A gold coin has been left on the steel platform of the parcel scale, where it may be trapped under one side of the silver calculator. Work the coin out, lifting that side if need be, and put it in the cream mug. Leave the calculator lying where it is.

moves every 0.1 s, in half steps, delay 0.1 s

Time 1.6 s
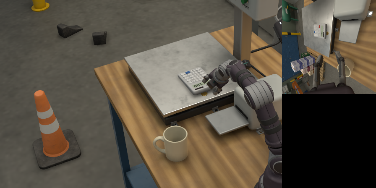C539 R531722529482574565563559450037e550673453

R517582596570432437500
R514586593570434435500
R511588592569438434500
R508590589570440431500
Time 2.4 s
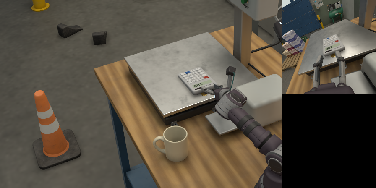C539 R534747557467534588594507533037e537702478

R493532522
R496518512
hold
R501504502502500499500
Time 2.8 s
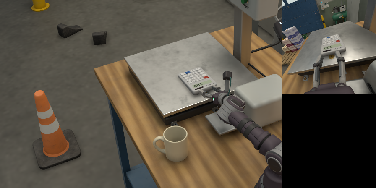C539 R533752561464531588593501538038e539710482

hold
R500500500
hold
R498508505
R497524514500504500500
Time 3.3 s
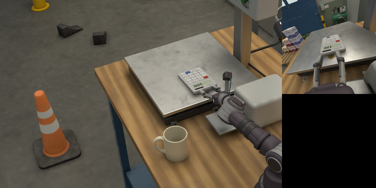C539 R533752561464531588593500538038e539710482

R496536523
R493540528500506500500
R493536526
R494528519
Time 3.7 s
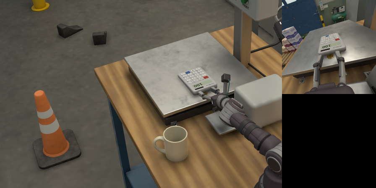C539 R532757564466531589593500536037e540715484

R496518512
hold
R499504503
hold
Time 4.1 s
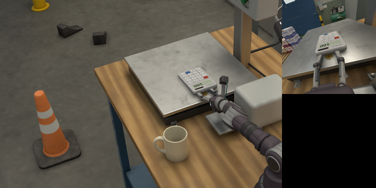C539 R531760566467530589594500535038e542719485

hold
hold
R497502503
R495500508
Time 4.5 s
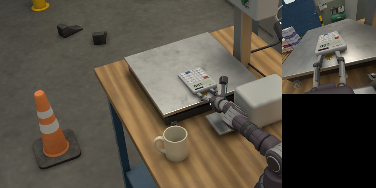C539 R531760566467530589594500535038e542719485

hold
hold
R499502503
hold
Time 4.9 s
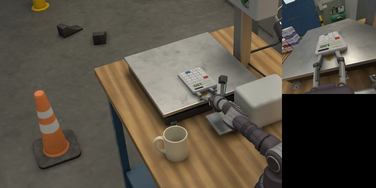C539 R531760567467530589594500535038e543720485

hold
R500502500498500501490
R500502500498500501490
R500502500500500500490
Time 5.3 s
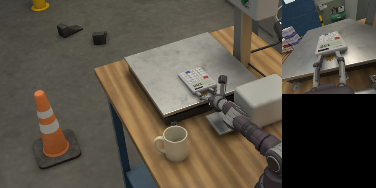C539 R531760567467530589594500535038e543720485

R498502501500498500483
hold
hold
R500502500
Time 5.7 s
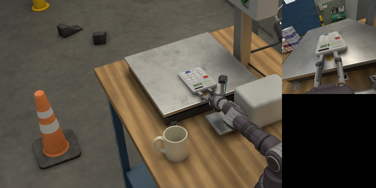C539 R531760567466530589594500535024e543720485

hold
R500502500497504499500
R499500496496516500500
R498500490493532498500
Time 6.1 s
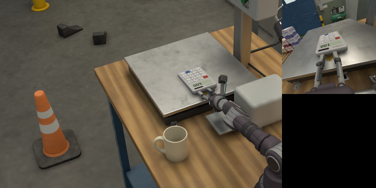C539 R531760568466530589594500535023e543720485

R497500486491542499500
R496498482491546499500
R500496477493536498500
R506490470
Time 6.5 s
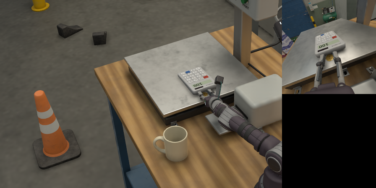C539 R530760566483534593598500518023e539717483

R511470466
R513452465
R509456473
R507472485
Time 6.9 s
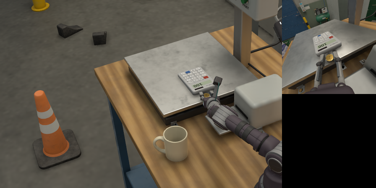C539 R531756561492536593600500508023e534711479

hold
hold
hold
hold
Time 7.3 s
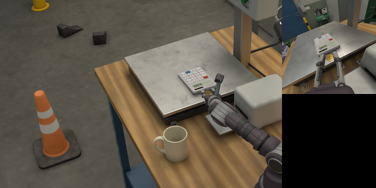C539 R532753559492536593600500508023e534707477

R495490493494498500500
R487480483482498498500
R473464461464496496500
R457454437446492492500
R445454416434488490500
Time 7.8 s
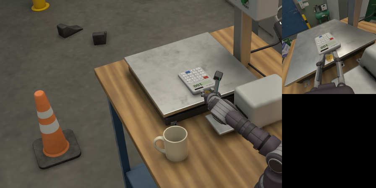C539 R531750557492543590600500509023e534703476

R436460404428486491500
R432468397426486489500
R430474394426486489500
R430482392425486488500
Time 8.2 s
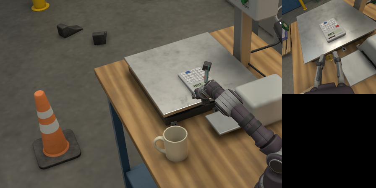C539 R522744544490572569599499515023e536690469

R431490391425486488500
R431498391425486488500
R435504396427488489500
R445508410439490491500
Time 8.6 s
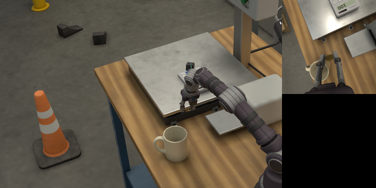C539 R510742527492593535598501522023e538690471

R457512424456494495500
R469514445471498498500
R480516463
R488512479
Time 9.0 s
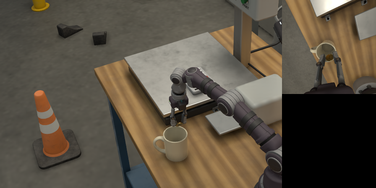C539 R503744514495600508596503526023e538698476

hold
hold
hold
hold
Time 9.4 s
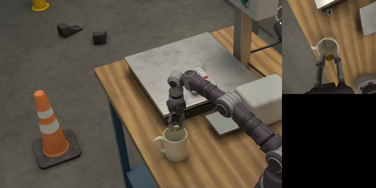C539 R501745512495600505596504526023e537698476

R497516503
R494534507
R492568507
R492594507
R494612507
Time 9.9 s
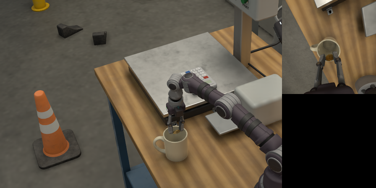C539 R501750512495600505596504526023e536700477

R494612507
R496594506
R497570503
R497542503
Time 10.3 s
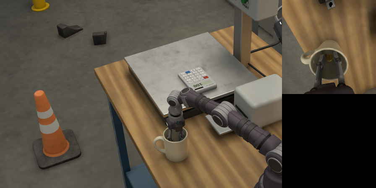C539 R500766513495600505596504526023e534709478

R498520501502500499510
R498506501500500500506
R500502500
hold
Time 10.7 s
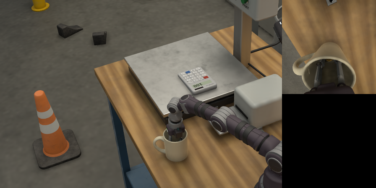C539 R499772514495600505596503526025e534713478

hold
hold
R501470497
R503438497
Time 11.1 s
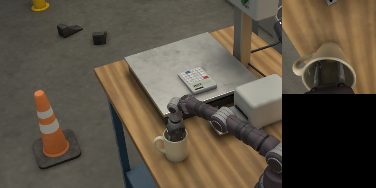C539 R499772514495600505596504526029e534714479

R504400494
R506374493
R508360493
R509358490503500501530
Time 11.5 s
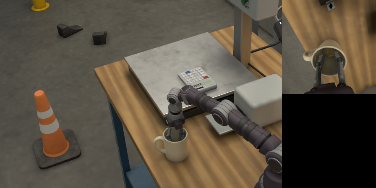C539 R500759513495600505596504526029e535705478

R511376489506500504500
R511402489508500505500
R509438490507500506500
hold
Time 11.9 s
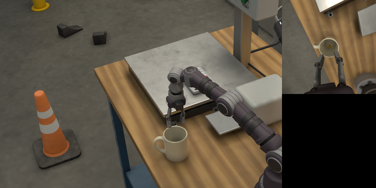C539 R501739512493599508596505526034e538696475

hold
hold
hold
hold
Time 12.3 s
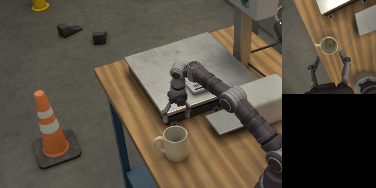C539 R502735511491599509596506526059e539692474

hold
hold
hold
hold
